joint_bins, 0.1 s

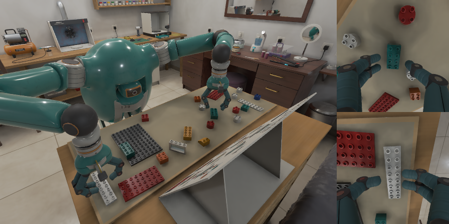R joints 112 82 -80 100 -80 86 -48, 527 -304 880, -1 -1 -100, 2 -100 1, 37, tips 0 -30 130, 12 24 130, -12 24 130. L joints 114 81 -75 112 -79 90 -78, 484 244 913, 3 2 -100, -72 -69 -3, 48, tips 0 33 146, 12 -32 147, -12 -32 147. Torso joints 372. Base. Camera 886 -332 1334, -66 50 -56, 62 79 -2

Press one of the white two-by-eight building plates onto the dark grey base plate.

126 128 127 128 127 126 128 55 128 129 128 128 127 128 128 127 128 128 128 128 128 128 128 128 98 128 128 128 128 128 128 128 128 128 128 128 128 128
